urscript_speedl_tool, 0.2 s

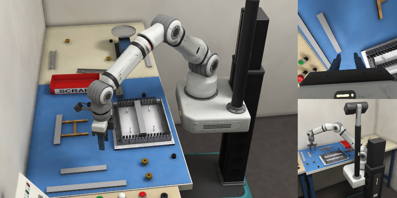R -161 1017 1177, 0 100 0, 17 0 98, 41. Base. Camera 1959, 0 57 82, 100 0 0

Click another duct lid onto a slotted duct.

speedl(in_tool([0.091, -0.165, 0.106, -0.03, -0.02, -0.99]), a=5)
rq_move(160)
set_base([0.000, 0.000, 0.00])
